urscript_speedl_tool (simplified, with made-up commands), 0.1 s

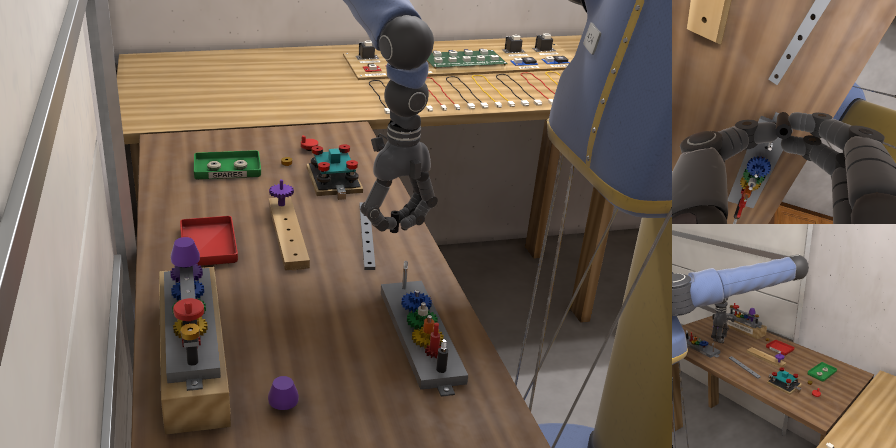R 133 795 1376, 0 100 1, 86 0 51, 5, tips 0 -17 159, 15 14 160, -15 7 159. Base. Camera 915, 1 50 87, 100 -2 0

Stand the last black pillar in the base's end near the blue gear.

speedl(in_tool([-0.189, -0.044, 0.008, -0.02, 0.03, 0.00]), a=5)
rq_move(255)
set_thumb([0.000, 0.000, 0.000])
set_index([0.000, 0.000, 0.000])
set_middle([0.000, 0.000, 0.000])
set_base([0.000, 0.000, 0.00])
